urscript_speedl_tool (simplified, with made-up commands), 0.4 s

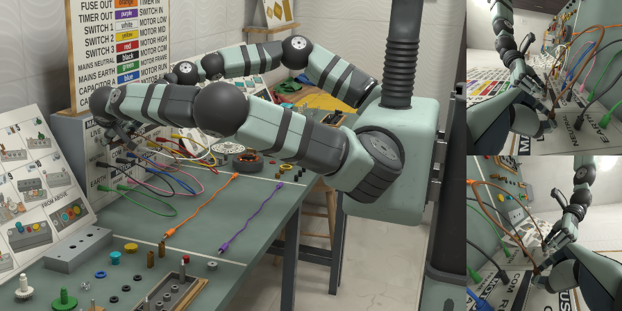R -244 381 1302, -59 81 3, -39 -25 -89, 2, tips 12 28 105, 13 49 106, 6 37 56, -8 35 49. L -277 381 1222, -46 79 40, -35 25 -90, 2, tips 13 -28 105, 13 -49 106, 6 -37 56, -8 -36 50. Base. Camera 566, 1 32 95, 100 -3 0

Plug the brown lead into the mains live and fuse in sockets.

right: speedl(in_tool([-0.005, -0.002, 0.002, 0.01, 0.04, 0.01]), a=5)
right: rq_move(255)
right: set_thumb([0.002, 0.006, -0.004])
right: set_index([0.000, 0.000, 0.000])
right: set_middle([0.000, 0.000, 0.000])
right: set_ring([0.000, 0.000, 0.000])
left: speedl(in_tool([-0.003, 0.000, 0.001, 0.00, 0.00, 0.00]), a=5)
left: rq_move(255)
left: set_thumb([0.000, -0.005, -0.001])
left: set_index([0.000, 0.003, 0.000])
left: set_middle([0.000, 0.000, 0.000])
left: set_ring([0.000, 0.000, 0.000])
set_base([0.000, 0.000, 0.000])
